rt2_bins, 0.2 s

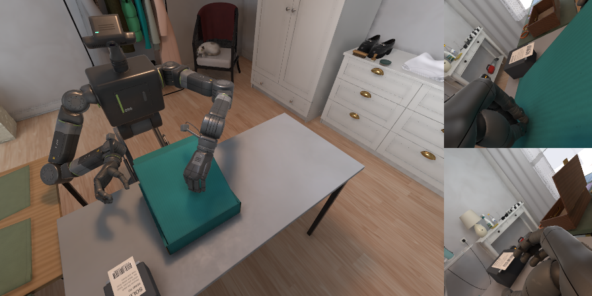R 517 -215 155, 95 26 -19, 29 -94 16, 47, tips 15 15 124, 21 78 125, 4 77 125, -13 79 121, -28 80 110. L 647 15 156, 7 -12 -99, -49 86 -14, 0, tips 14 -43 123, 22 -51 126, 4 -50 125, -13 -51 122, -28 -52 110. Base. Camera 1069 -138 782, -59 38 -71, 56 83 -1

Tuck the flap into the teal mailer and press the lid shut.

0 128 128 128 128 128 128 130 128 128 128 128 128 128 128 128 128 128 128 128 128 128 128 126 128 125 128 128 128 255 128 125 127 128 129 127 129 129 127 128 128 128 128 128 128 128 128 128
